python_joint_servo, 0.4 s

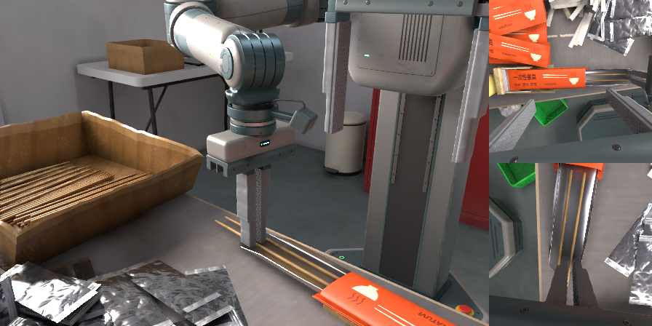R joints 85 6 -93 73 87 -84 -15, 661 50 22, 0 1 -100, 99 -12 0, 9. L joints 106 37 -94 84 102 -97 46, 676 255 228, 0 0 -100, 0 -100 0, 128. Torso joints 586. Camera 1104 441 366, -69 -63 -36, -68 74 0
right.servo_j([1.489, 0.102, -1.627, 1.277, 1.510, -1.473, -0.267])
right.gripper.move(0.009)
left.servo_j([1.842, 0.652, -1.644, 1.459, 1.773, -1.685, 0.810])
left.gripper.move(0.128)
torso.move(0.586)

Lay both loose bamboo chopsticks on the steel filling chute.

right.servo_j([1.587, 0.108, -1.572, 1.296, 1.584, -1.563, -0.259])
right.gripper.move(0.043)
left.servo_j([1.842, 0.653, -1.644, 1.460, 1.773, -1.684, 0.810])
